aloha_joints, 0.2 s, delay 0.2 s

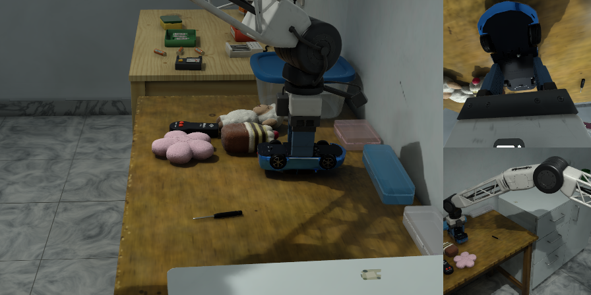R joints -66 57 13 52 0 59 24, 503 1068 56, 0 0 -100, 66 -75 0, 56. Camera 1141 95 532, -60 70 -39, 76 65 1
[-1.145, 0.992, 0.220, 0.912, 0.003, 1.022, 0.426, 0.60]

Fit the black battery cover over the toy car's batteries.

[-1.146, 0.993, 0.221, 0.911, 0.002, 1.020, 0.427, 0.76]
